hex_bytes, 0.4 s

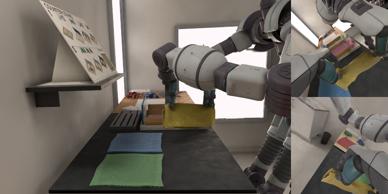R 277 229 1025, -1 100 -1, -7 -1 -100, 2, tips 22 40 152, 30 65 153, 6 60 154. L 109 228 1031, -1 100 1, -8 1 -100, 1, tips 23 -54 151, 30 -78 153, 5 -71 155. Base. Camera 434, -1 18 98, 100 4 0

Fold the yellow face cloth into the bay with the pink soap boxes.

6F95C37D8800800800FFF8008008008008008008008008006F95C17DE800800800FFF800800800800800800800800800800800800
